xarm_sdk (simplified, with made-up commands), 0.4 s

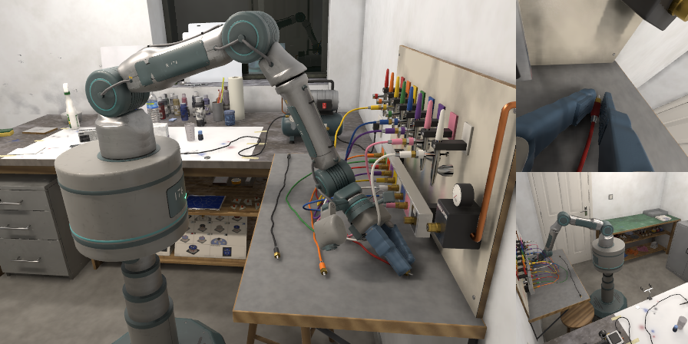R 740 -284 869, 55 -65 -52, -66 -72 21, 12. Base. Camera 545 -966 1363, -14 91 -38, 99 13 -4
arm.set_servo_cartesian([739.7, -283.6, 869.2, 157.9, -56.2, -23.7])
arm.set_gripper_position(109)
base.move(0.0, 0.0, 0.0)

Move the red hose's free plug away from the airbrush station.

arm.set_servo_cartesian([729.6, -282.0, 892.6, 158.0, -56.0, -22.7])
arm.set_gripper_position(81)
base.move(0.1, 0.0, 0.0)
